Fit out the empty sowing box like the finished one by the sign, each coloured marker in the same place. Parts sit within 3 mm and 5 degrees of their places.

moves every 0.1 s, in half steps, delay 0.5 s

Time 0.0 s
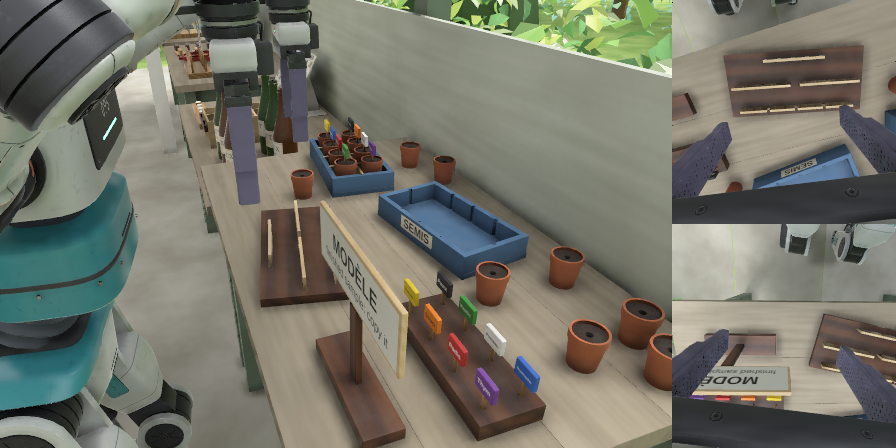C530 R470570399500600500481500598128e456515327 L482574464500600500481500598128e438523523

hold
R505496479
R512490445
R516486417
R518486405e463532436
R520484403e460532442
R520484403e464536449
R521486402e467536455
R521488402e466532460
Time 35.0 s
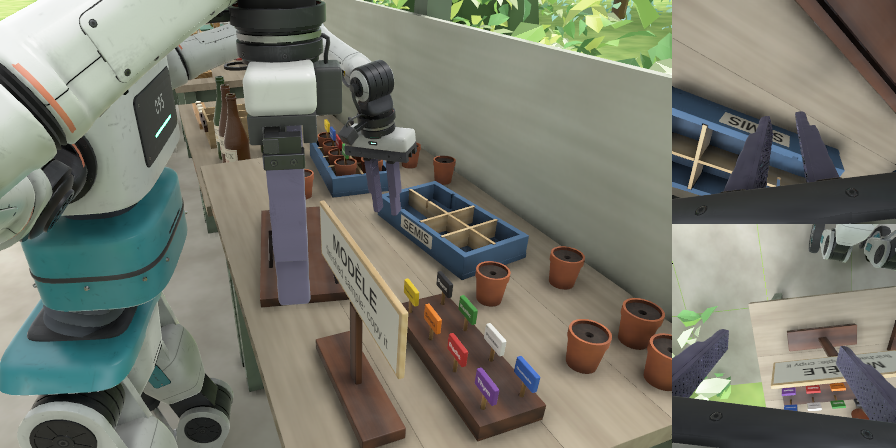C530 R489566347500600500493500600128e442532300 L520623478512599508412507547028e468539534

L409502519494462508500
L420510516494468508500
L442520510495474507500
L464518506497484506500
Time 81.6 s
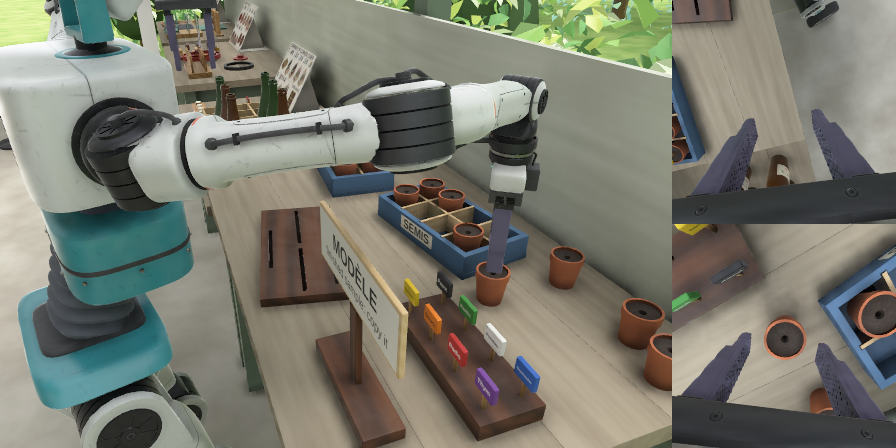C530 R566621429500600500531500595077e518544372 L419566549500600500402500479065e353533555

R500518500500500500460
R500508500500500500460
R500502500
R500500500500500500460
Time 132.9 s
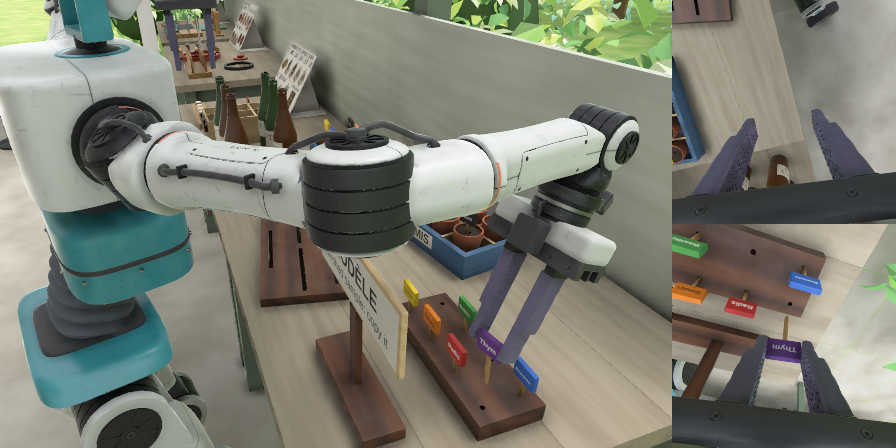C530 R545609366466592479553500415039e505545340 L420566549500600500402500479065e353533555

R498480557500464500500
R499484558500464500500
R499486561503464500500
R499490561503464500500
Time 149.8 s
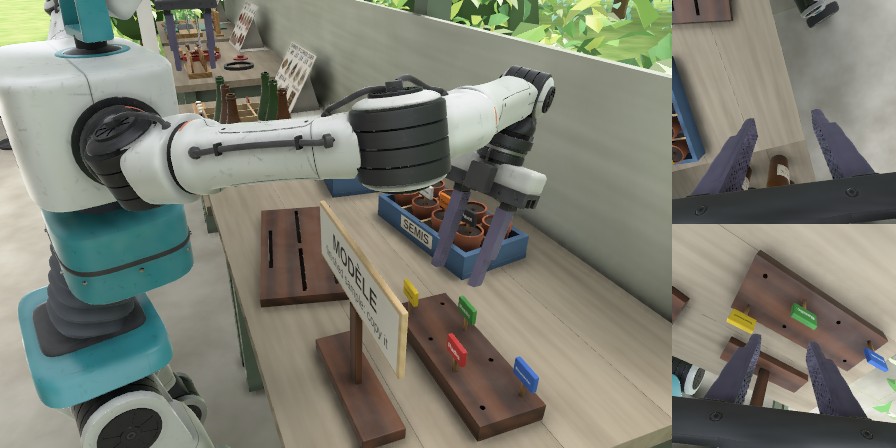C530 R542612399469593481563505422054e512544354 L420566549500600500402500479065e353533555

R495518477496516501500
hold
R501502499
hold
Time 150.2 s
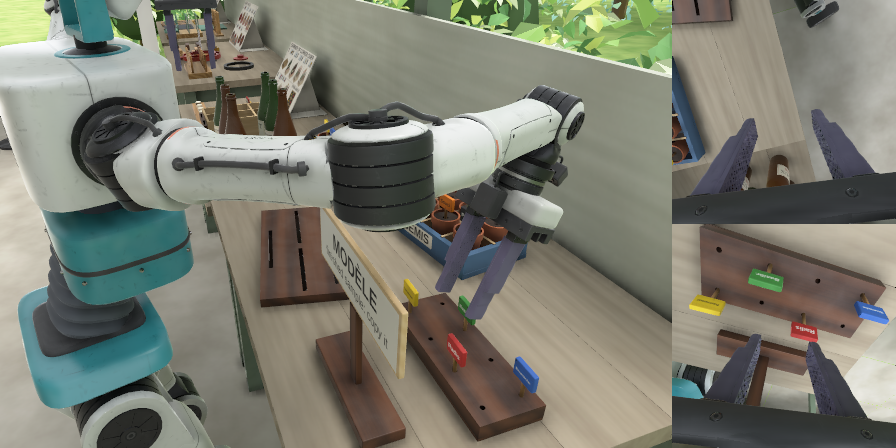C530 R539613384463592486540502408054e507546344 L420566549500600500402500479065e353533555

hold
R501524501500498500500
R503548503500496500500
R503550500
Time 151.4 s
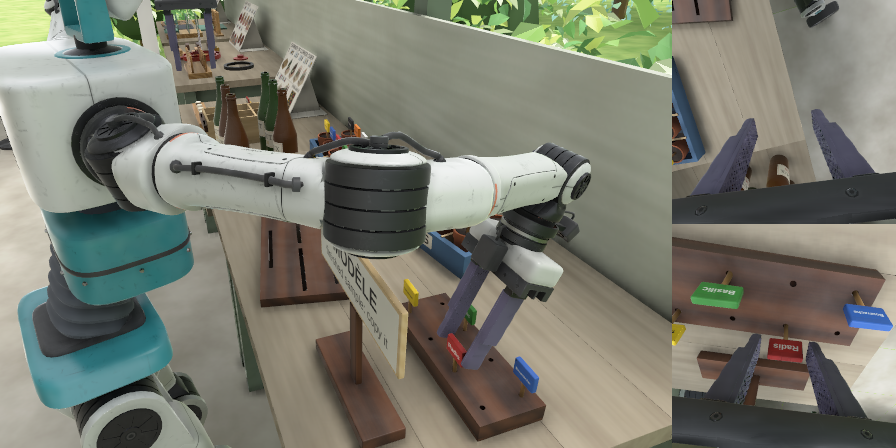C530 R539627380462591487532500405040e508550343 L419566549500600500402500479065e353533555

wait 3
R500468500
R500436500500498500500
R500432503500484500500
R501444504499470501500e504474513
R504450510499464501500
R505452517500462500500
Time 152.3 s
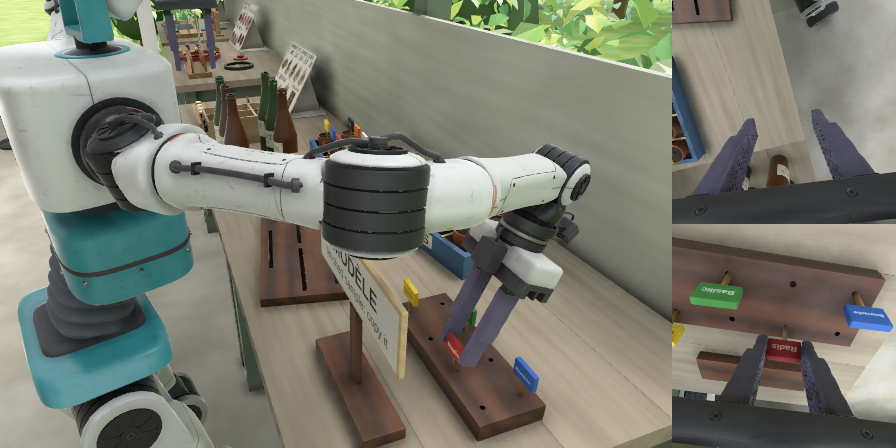C530 R539627380462591487532500405039e507550343 L420566549500600500402500479065e353533555

R506458524499462499500
R507462531500464500500
R510466537500464500500
R511470542500464500500
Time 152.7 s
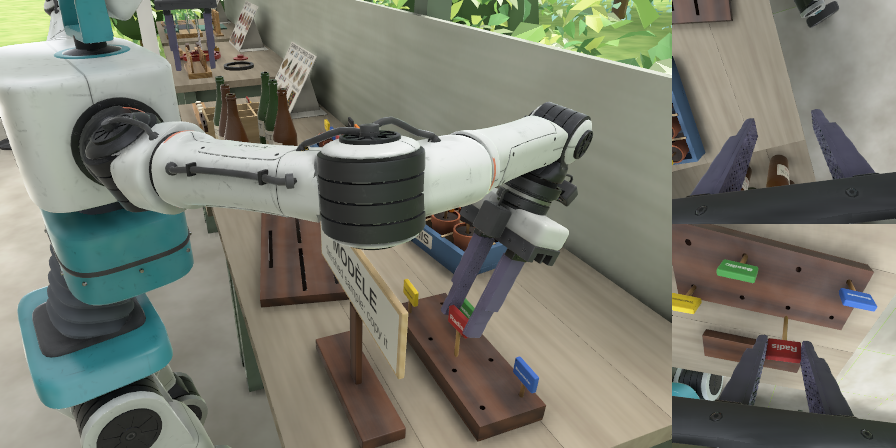C530 R540613381464592481547500412039e508545344 L419566549500600500402500479065e353533555

R511474544500462500500
R509478546500462500500
R511482547500464500500e507466543
R511484547500464500500e505464544
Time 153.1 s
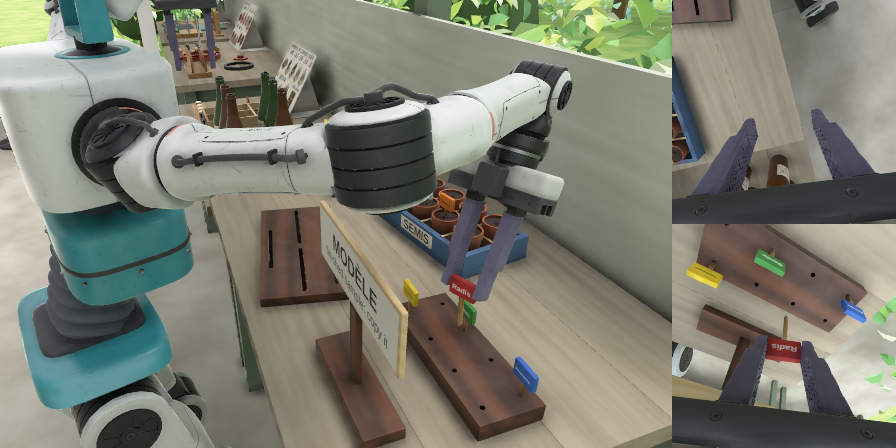C530 R541603387472592472570500429039e510541351 L419566549500600500402500479065e353533555

R511486550501464499500
R512488551501462499500
R513490550499462499500
R512492551500464497500
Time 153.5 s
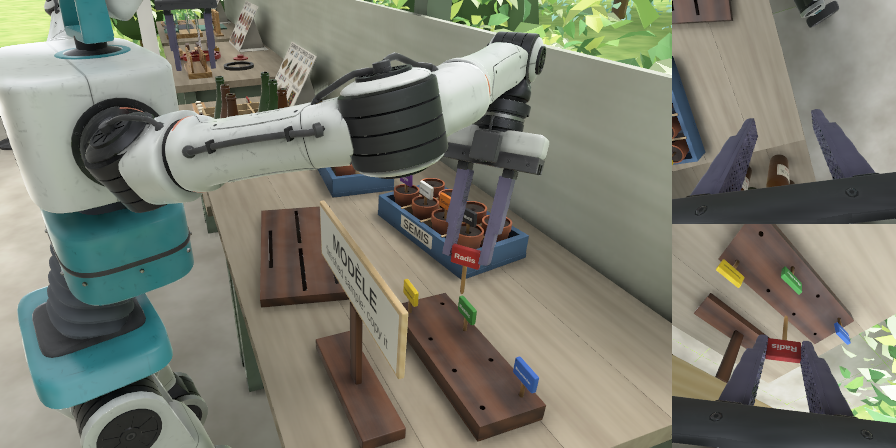C530 R543598397481592465588500452039e513535361 L419566549500600500402500479065e353533555

R513494553501464499500
R512494551500462500500
R511496553500462500500
R512498554501464499500
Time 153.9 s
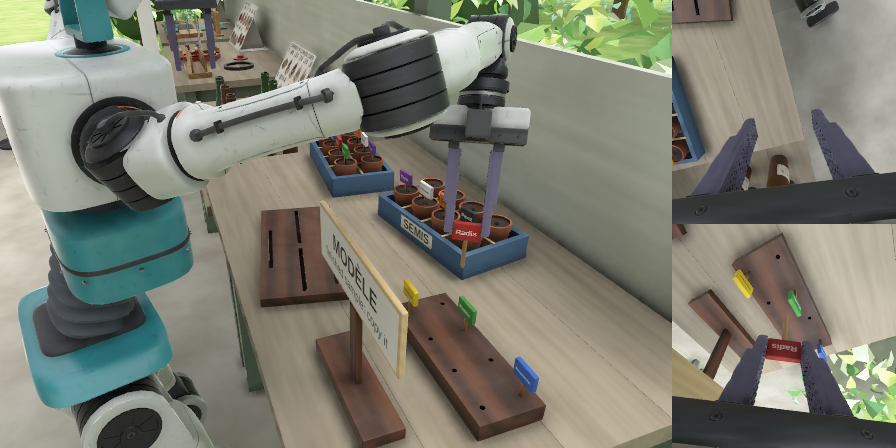C530 R546595408493592461598499479039e514531370 L420566549500600500402500479065e353533555

R512498554500464497500
R512498554499462499500
R512498554500462500500
R512498554500464500500
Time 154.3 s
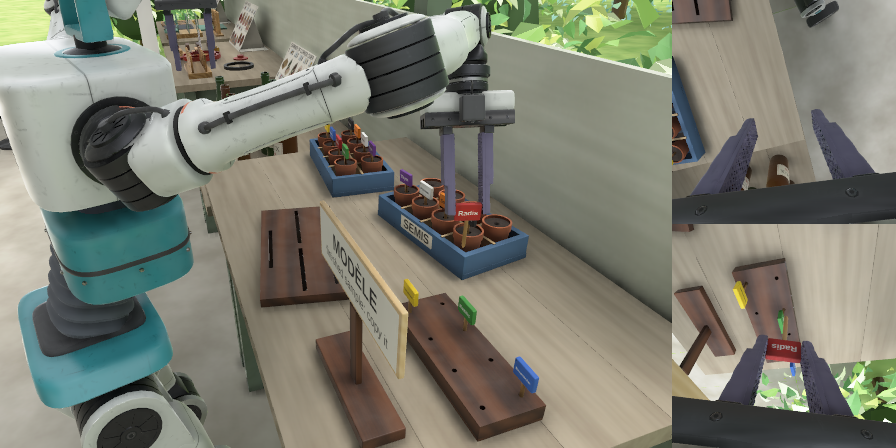C530 R549593420505591460600498508039e515530379 L420566549500600500402500479065e353533555

R512500554501464499500e496492531
R513500556500462497500
R512498557500462497500
R510500556500462500500
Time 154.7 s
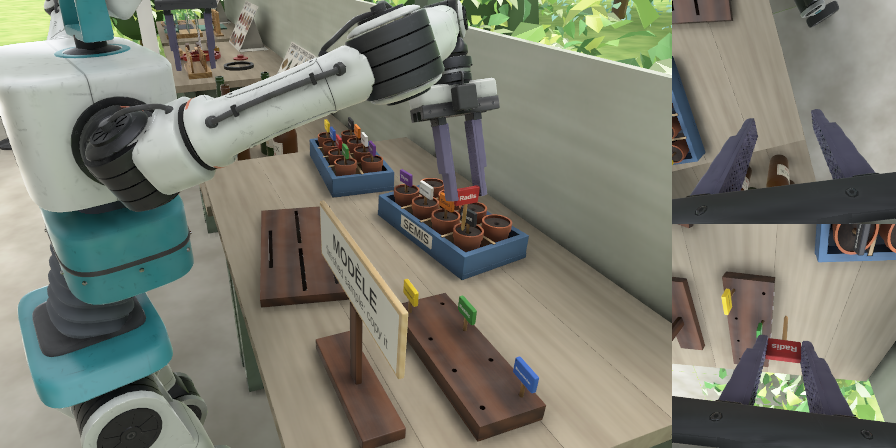C530 R551593432517591463593498537039e515529387 L419566549500600500402500479065e353533555

R510500556500462500500
R510500556500464497500
R510500558500464497500
R509500557500462500500
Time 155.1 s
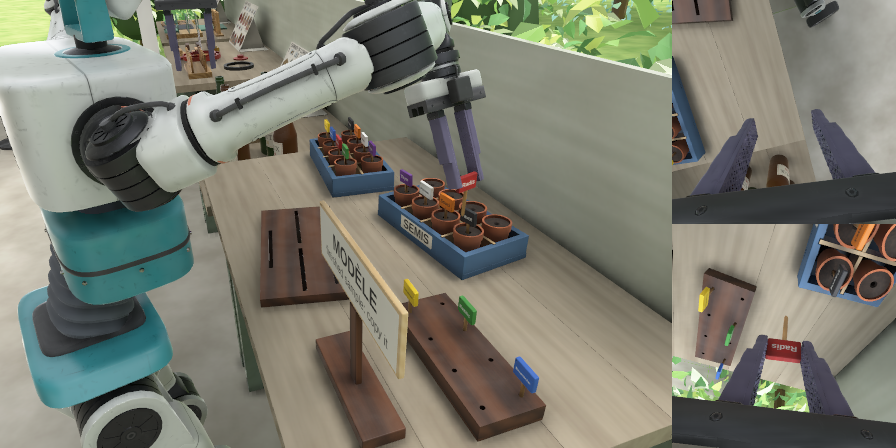C530 R554593444527591469579498562039e514528394 L419566549500600500402500479065e353533555

R510500556500462500500
R512502557500462497500
R510504558500464497500
R509504557499464499500
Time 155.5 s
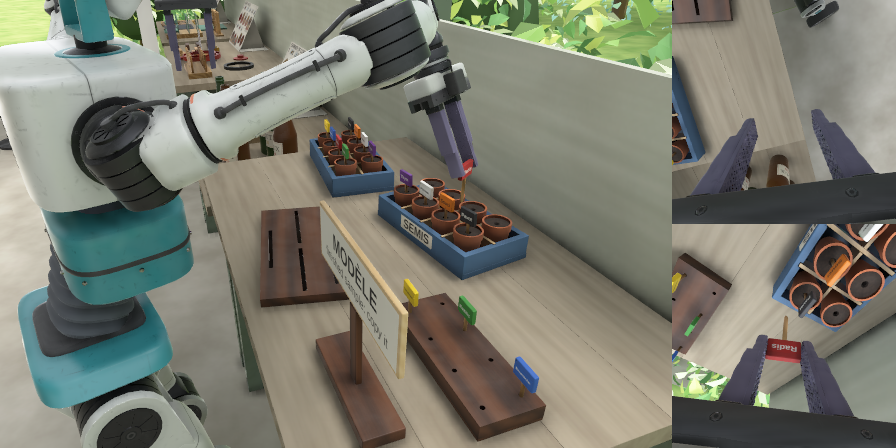C530 R556593457536591477558497581039e513529400 L419566549500600500402500479065e353533555

R508504556500462500500
R506508557501462499500
R509512557500464497500
R509514557499464499500
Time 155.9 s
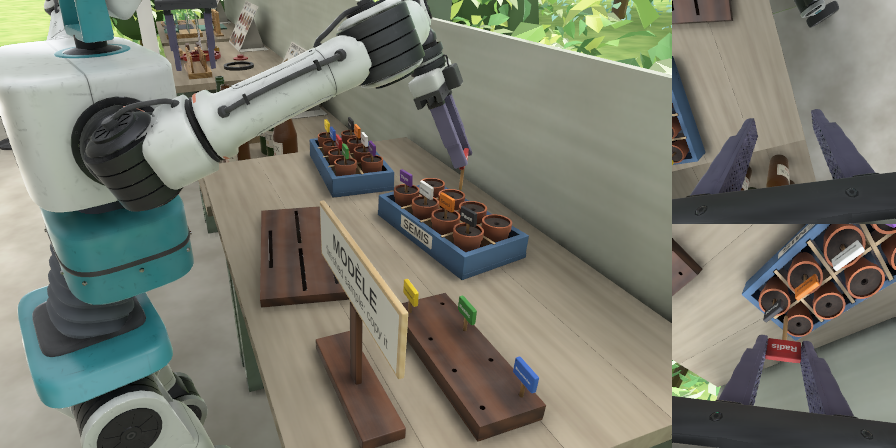C530 R558593470541590488532498595039e513530406 L419566549500600500402500479065e353533555

R506518554499462499500
R505524550500462497500
R505532544501462499500
R504538537500464500500
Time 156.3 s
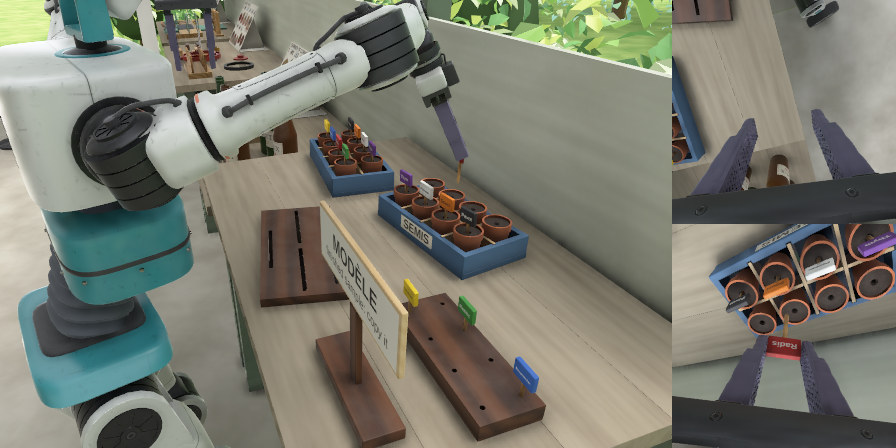C530 R560594483544590500503498600039e512533411 L419566549500600500402500479065e353533555

R502536523499470499500
R500528511500478497500
R500516503501488499500
hold
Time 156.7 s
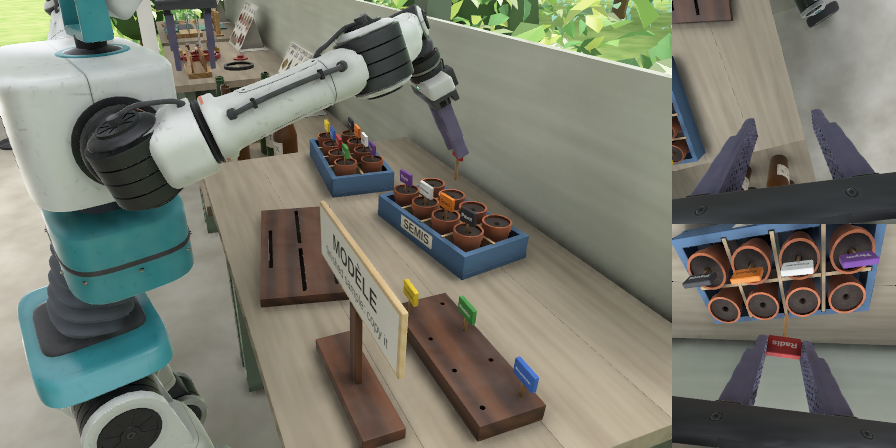C530 R561599494543590512474500597039e512538414 L419566549500600500402500479065e353533555

hold
hold
R503514500498500504500
R504528502497500506500
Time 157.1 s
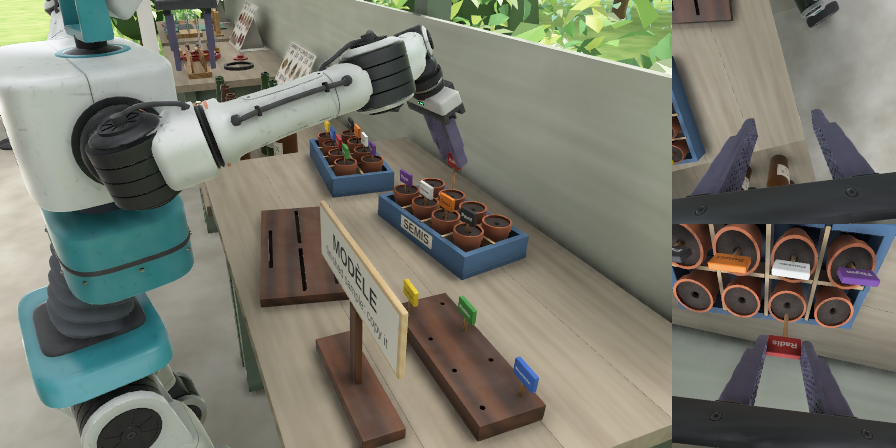C530 R562606499541589520455500589039e514542413 L419566549500600500402500479065e353533555

R504532502497500503500
R500526500
R499526499
R501528499
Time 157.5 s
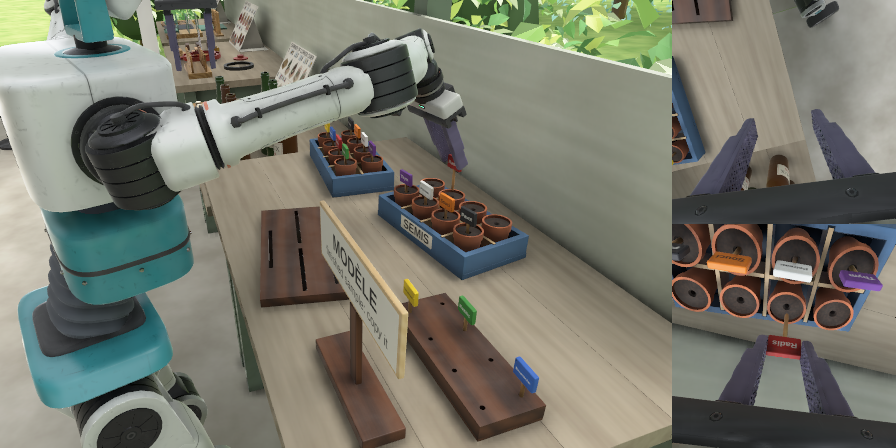C530 R562607499540589520454500589039e514542414 L419566549500600500402500479065e353533555

R503526500
R501522501
R500512500
hold
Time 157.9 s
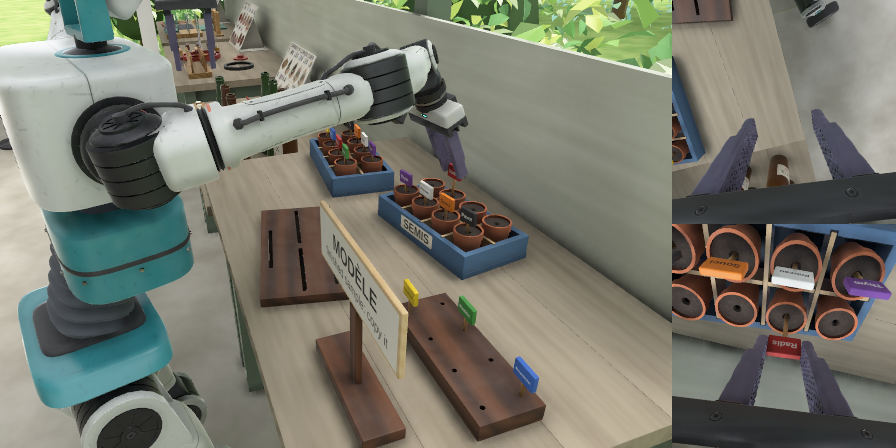C530 R562613499538591519454500589039e514546415 L419566549500600500402500479065e353533555

hold
R500506500500500503511
hold
hold
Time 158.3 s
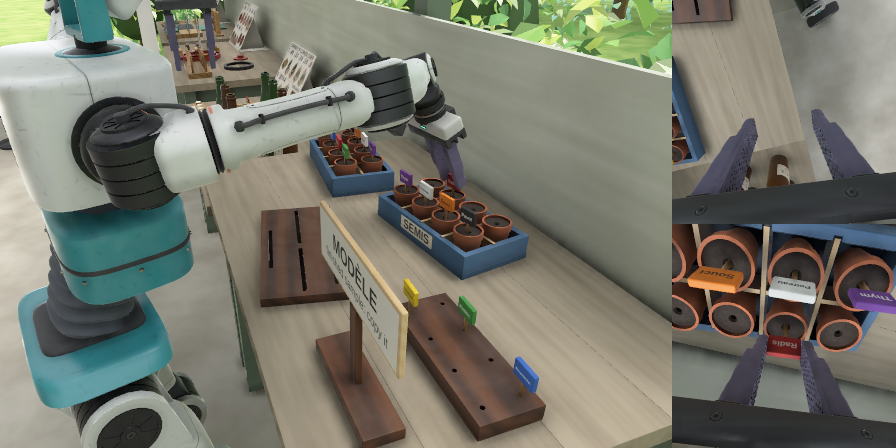C530 R562618499538590519455500589039e514548415 L419566548500600500402500479065e353533555

hold
R500494500
R500468500
R497444494499500501504
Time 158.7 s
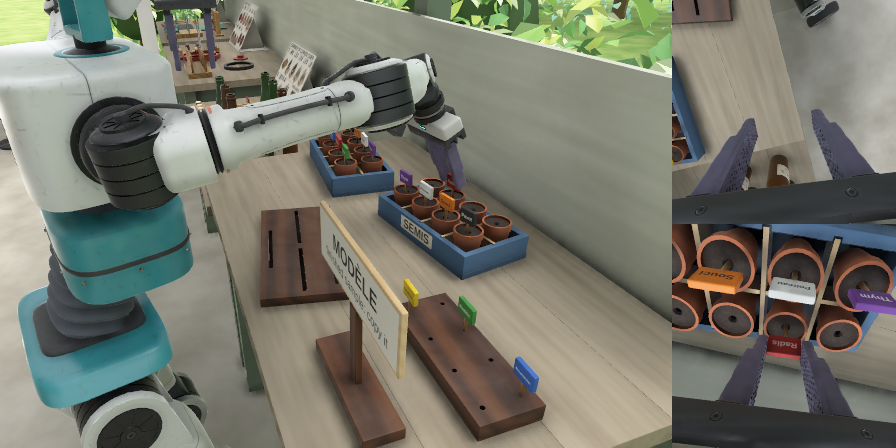C530 R562618499538591519455500589039e514548415 L419566548500600500402500479065e353533555

R483448461497502508500
R469466425495504515500
R463488404494506520500
R459504396491506522500
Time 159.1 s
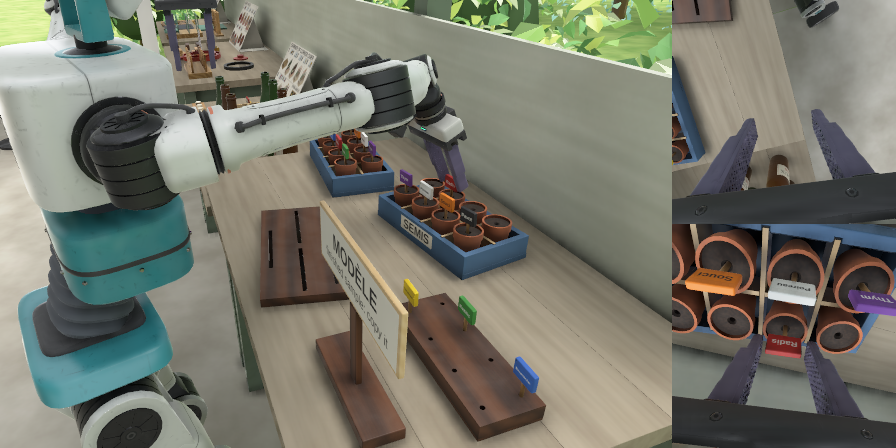C530 R562618499537591519454500589050e514547415 L419566549500600500402500479065e353533555

R458510395491506522500
R456510393491504522500
R455508392492504524500
R453508393492506524500
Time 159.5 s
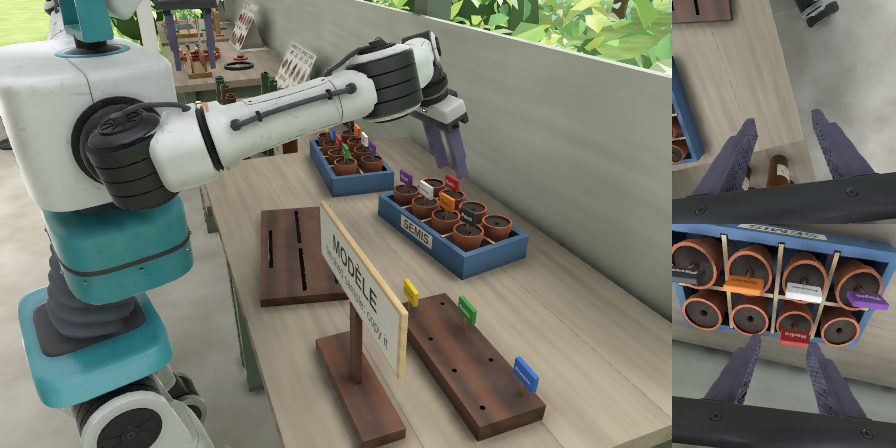C530 R558608488531594516456499590054e517541402 L419566549500600500402500479065e353533555

R455510395491506522500
R456510393489506521500e489504426
R456508393488504522500e485506427
R455508392489504524500e482510430
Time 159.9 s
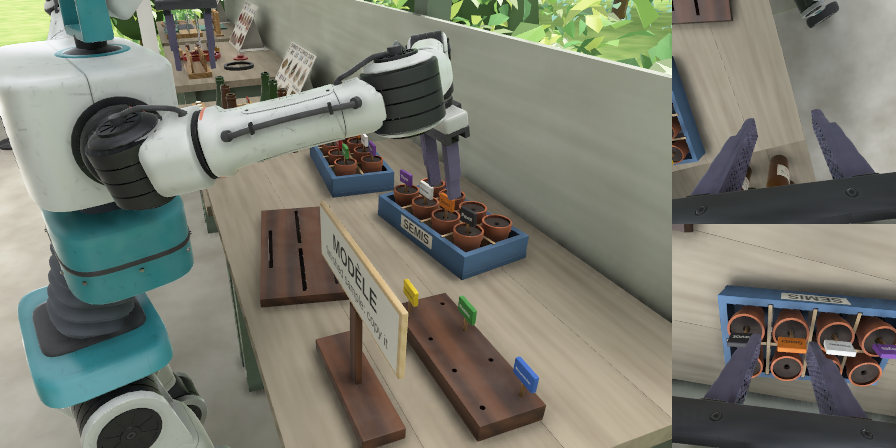C530 R549609464516598509460498592054e519541383 L419566549500600499402500479065e353533555

R456510393489504524500
R458512398489504521500
R465520418491504517500
R477526442491504514500
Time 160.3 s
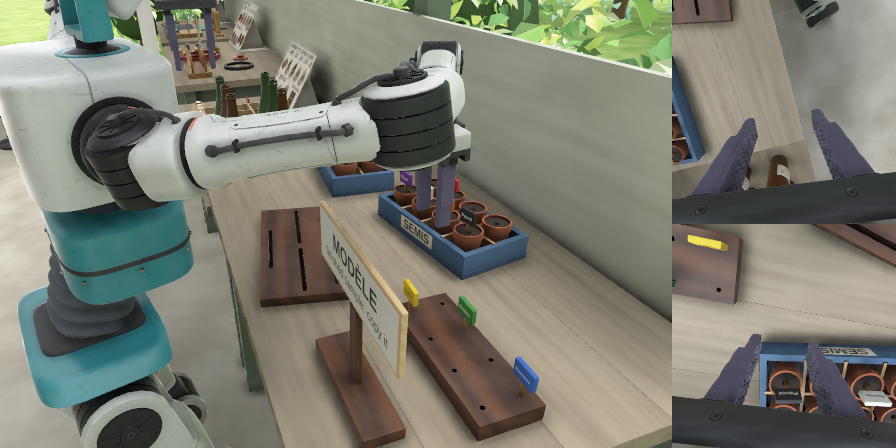C530 R539611441501600503465498593054e516543365 L419566549500600500402500479065e353533555

R487518471
R495506491
hold
hold
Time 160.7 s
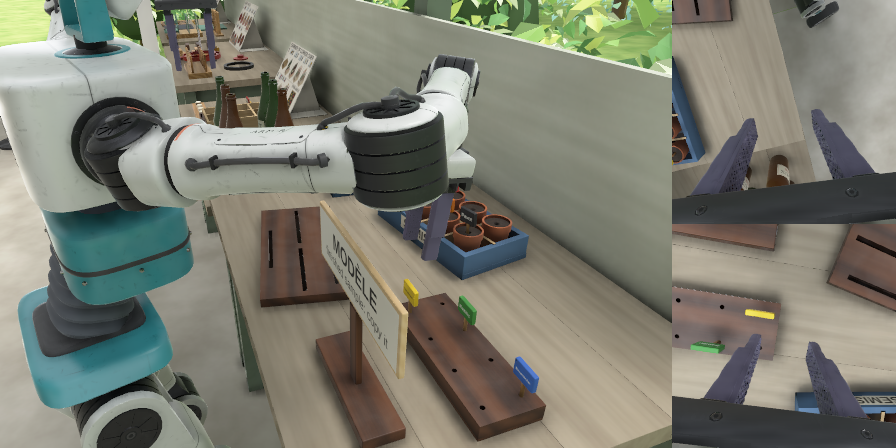C530 R530613418486599496468499595054e511547350 L419566549500600500402500479065e353533555

R501524499
R501548499501498501500
R501550499
R500540500500500500460
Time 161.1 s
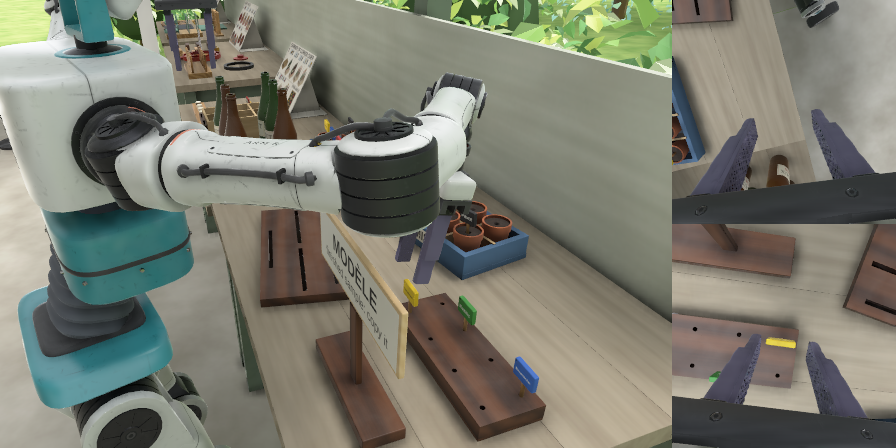C530 R528616413481598493469500595054e510548349 L419566549500600500402500479065e353533555

R500526500499500499460
R501512501500500500460
R500504500500500500460
R500504500
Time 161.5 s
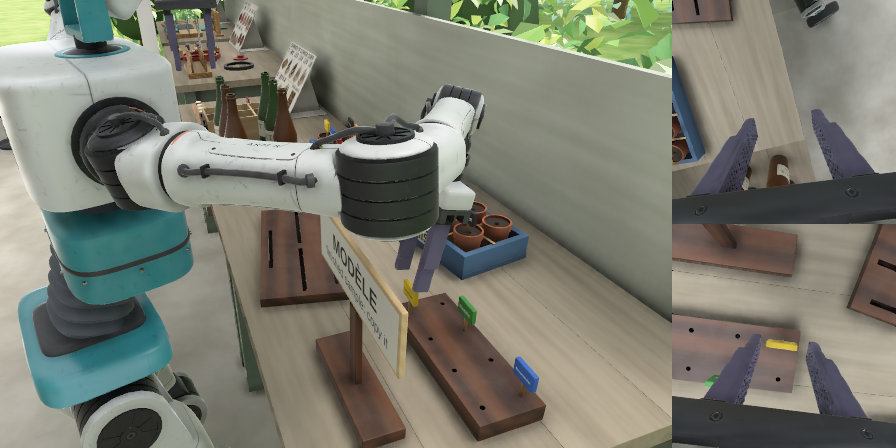C530 R528623413480598493468500595054e511550349 L419566549500600500402500479065e353533555

hold
hold
hold
hold
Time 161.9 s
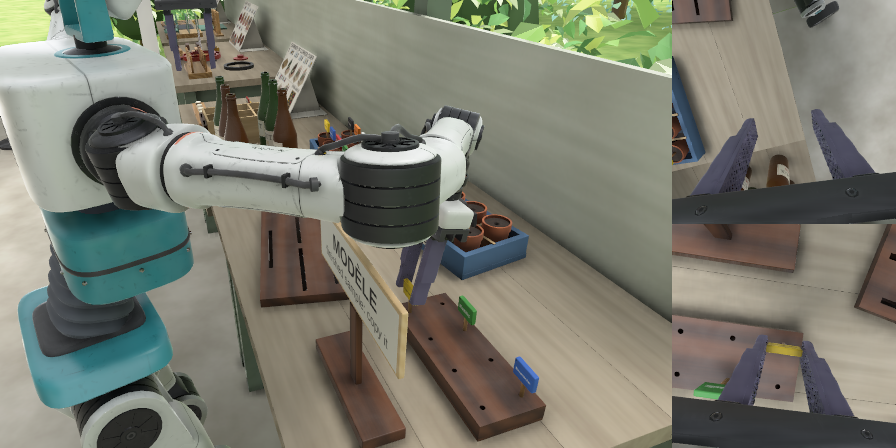C530 R528627413480598493468500595039e511551349 L419566549500600500402500479065e353533555

R500470500e497488497
R501442501500502500500e495476494
R508444503500514500500
R517464506500530500500
R525480510500536500500
R529486511500536500500
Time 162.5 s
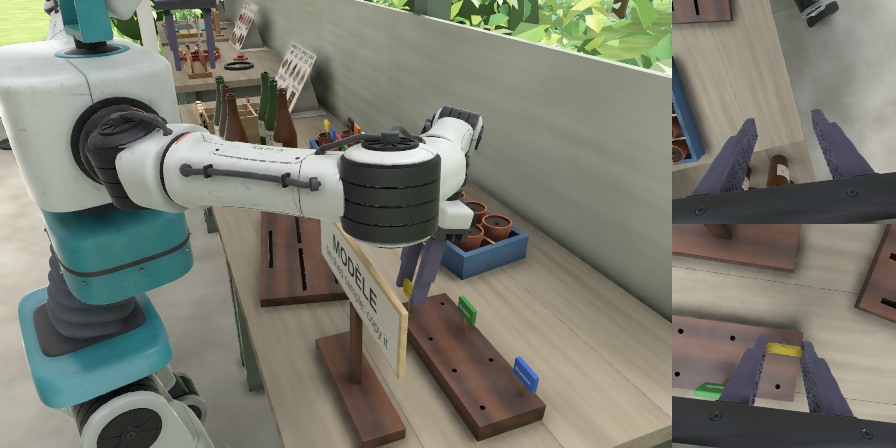C530 R528627413480598493468501595039e511550349 L419566549500600500402500479065e353533555

R531488513501538499500
R533490513501538499500
R533494513501536499500
R533494513500536500500
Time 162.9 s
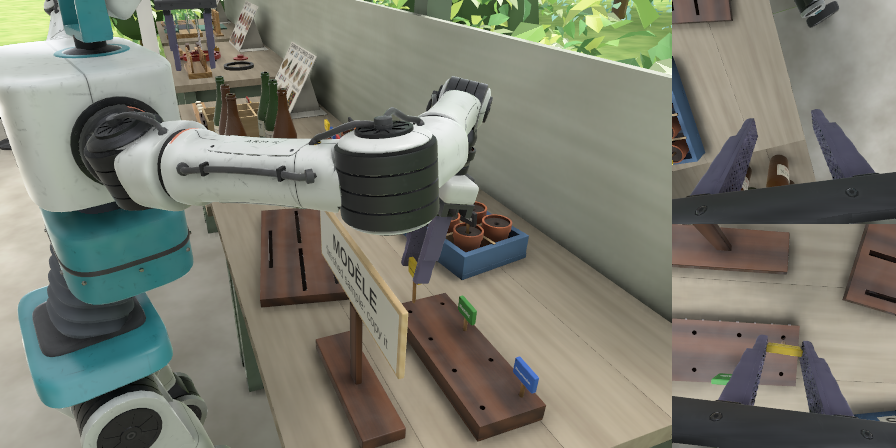C530 R530616414480598496483500599039e511548349 L419566549500600500402500479065e353533555

R535494511500538500500
R535496514501538499500
R535496514501536499500
R535494514500536497500e505488514
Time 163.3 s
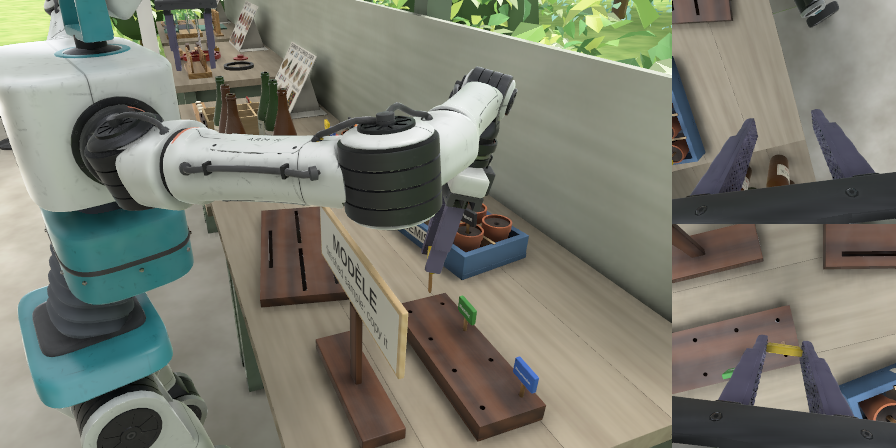C530 R538614417480598503512500599039e512547351 L419566549500600500402500479065e353533555

R533494516500538497500
R532494517501538499500
R533496518500536500500
R533494518500536500500
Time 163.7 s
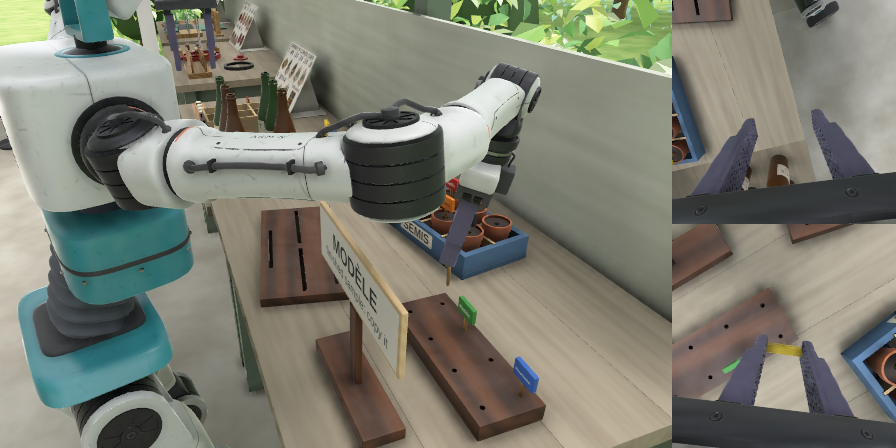C530 R545613420481598509540499592039e513547354 L419566549500600500402500479065e353533555

R532494520501538499500
R530494521501538499500
R532494523501536499500
R530494524501536499500
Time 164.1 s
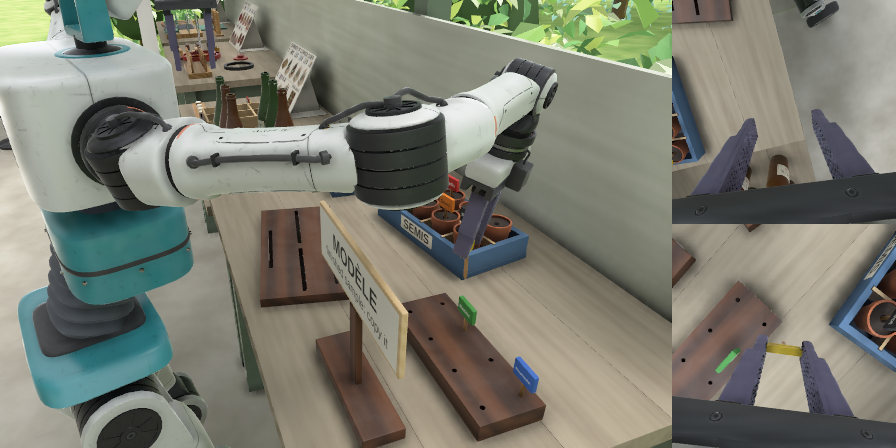C530 R553611423485598514565499576039e514545358 L419566549500600500402500479065e353533555

R529494525501538499500
R526494525500538500500
R524494526500536500500
R524494529501536499500
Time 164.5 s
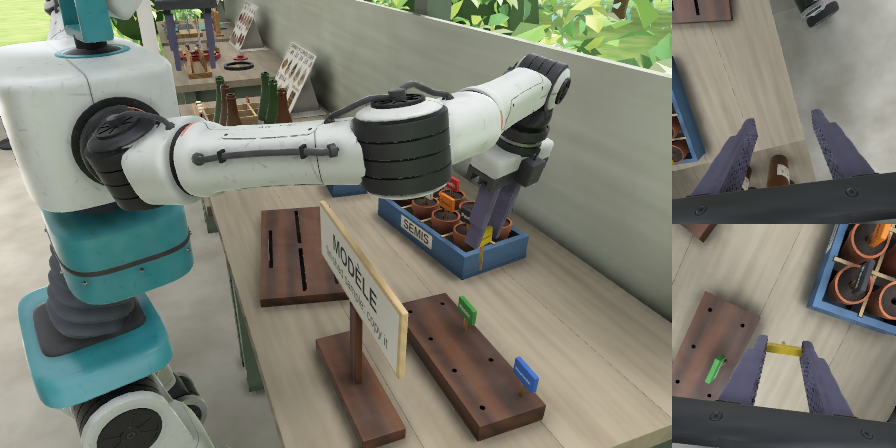C530 R560610428490598518584499554039e516545362 L419566549500600500402500479065e353533555

R521494529501538499500e505490523
R518494532501538499500e503486524
R518494532501536499500
R516494532501536499500
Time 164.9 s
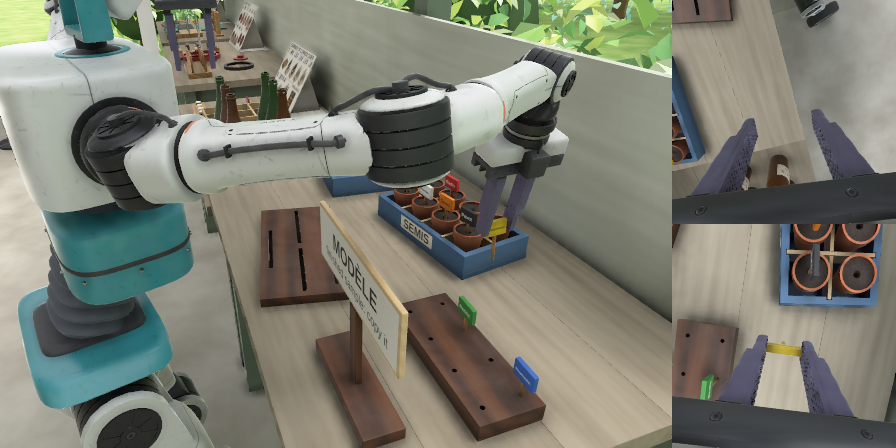C530 R566609433495598520596499528039e517544367 L419566549500600500402500479065e353533555

R511494533500538500500
R511494533501538499500
R510494534501536499500
R508494536500536500500
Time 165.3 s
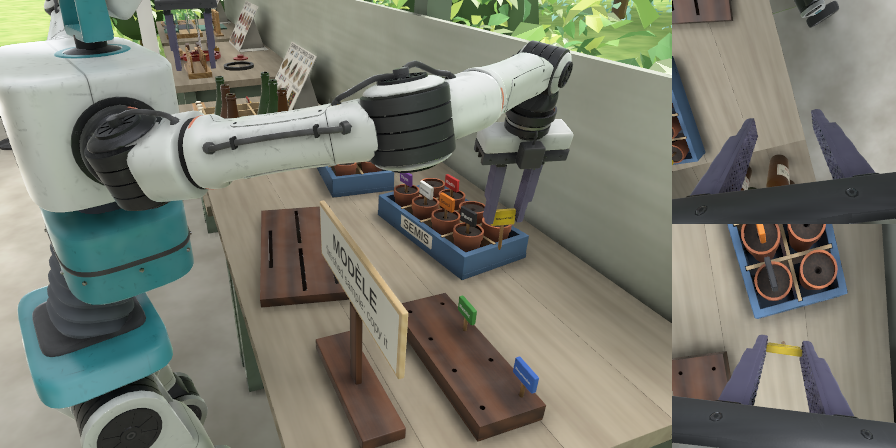C530 R571607440502598522600498499039e518542372 L419566549500600500402500479065e353533555

R508494536500538500500
R507496534501538499500
R509496533503536500500
R509496533503536500500
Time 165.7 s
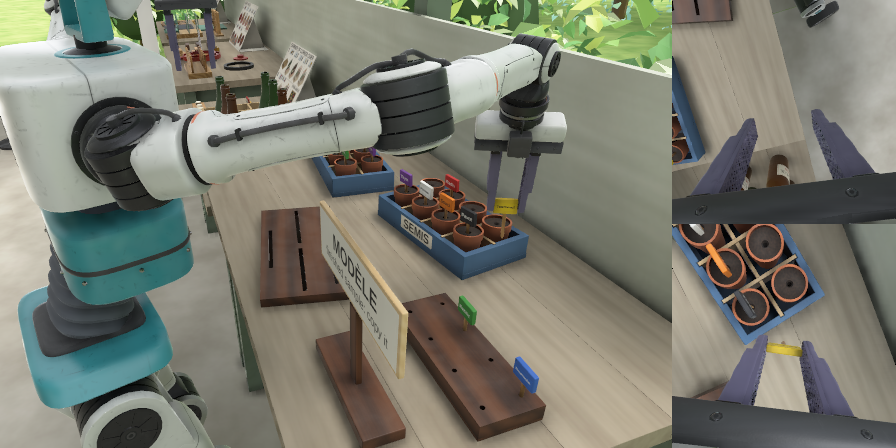C530 R573606448508598521595498470039e518540378 L419566549500600500402500479065e353533555

R506498533501538499500
R506498533501538499500
R509500533501536499500
R507506531500536500500
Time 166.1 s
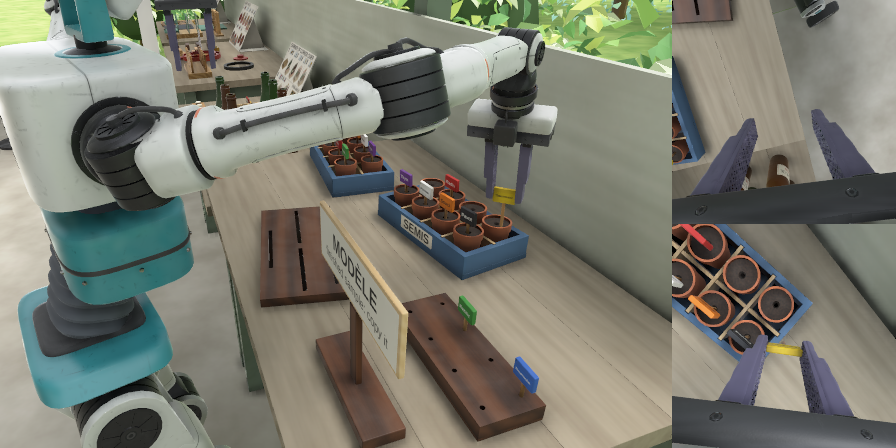C530 R575605456514597518583498444039e518539386 L419566549500600500402500479065e353533555

R506510524500530500500
R504512513501522499500
R501508504501512499500
hold
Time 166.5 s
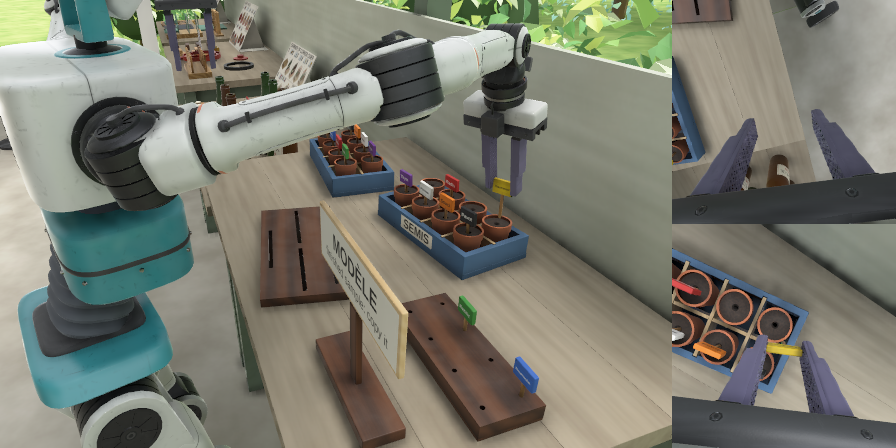C530 R577604463519597515563499423039e517538396 L419566549500600500402500479065e353533555

hold
hold
R503516503500500503500
R504532504
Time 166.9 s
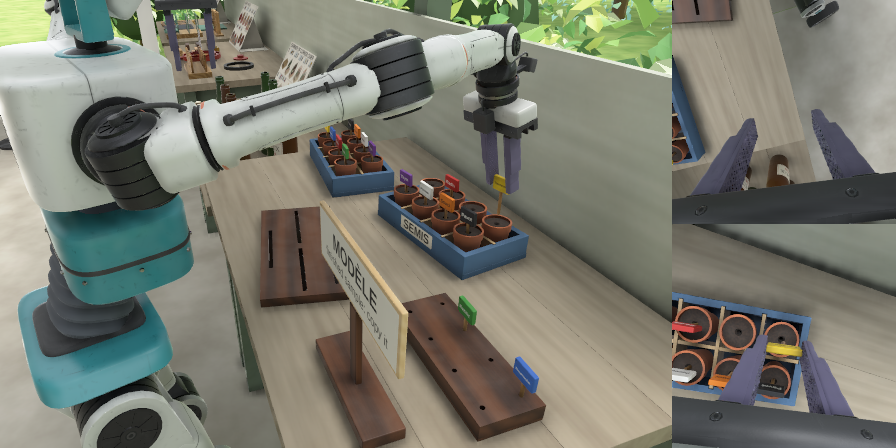C530 R578607467521597511546500411039e517539401 L419566549500600500402500479065e353533555

R501534504
R501526501
R500526500
R500528500e500504500
R500528500
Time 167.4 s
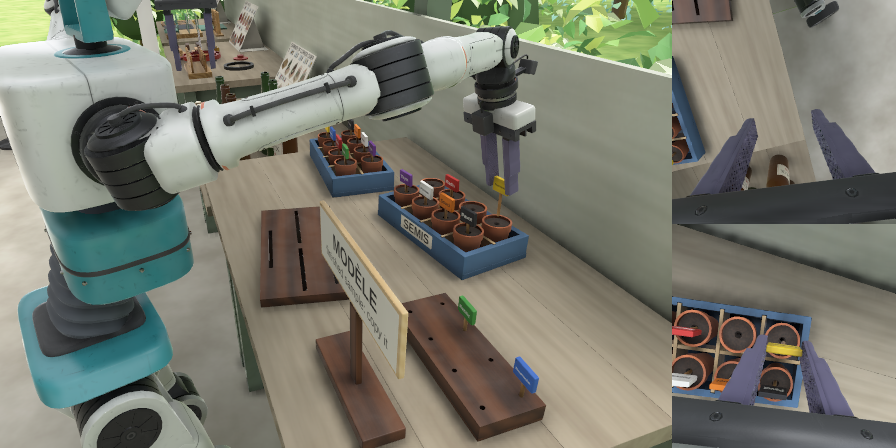C530 R578609468520597511546500411039e517541403 L419566548500600500402500479065e353533555

R499520501
hold
R500502500
R500500500
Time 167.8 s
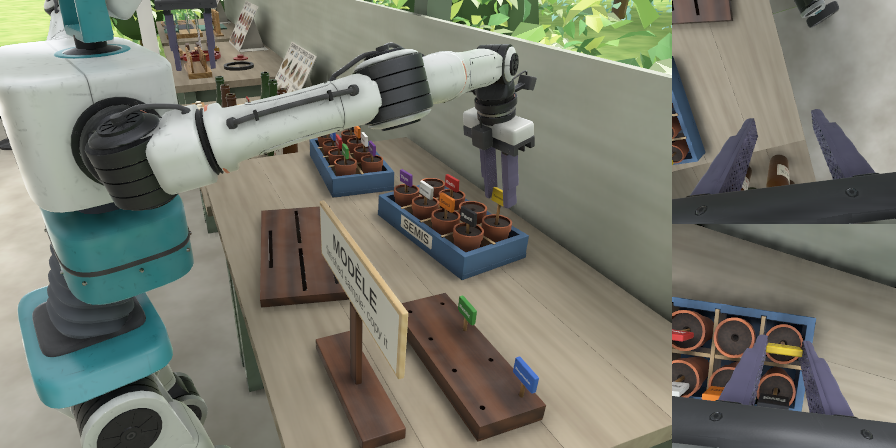C530 R578616468520597511546500411039e517543403 L419566549500600500402500479065e353533555

hold
R500500500500500500511
hold
hold
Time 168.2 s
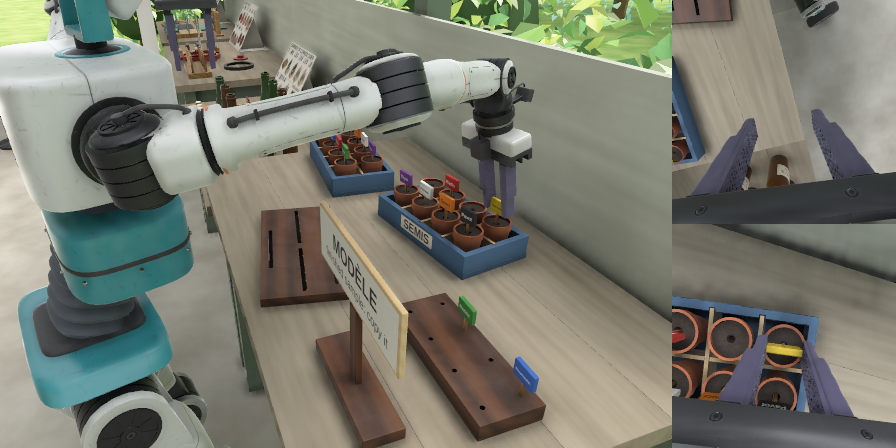C530 R578619468521597510546500411039e517544403 L419566549500600500402500479065e353533555

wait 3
R500496500
R500470500
R497444494500500503504
R483448467498502510500
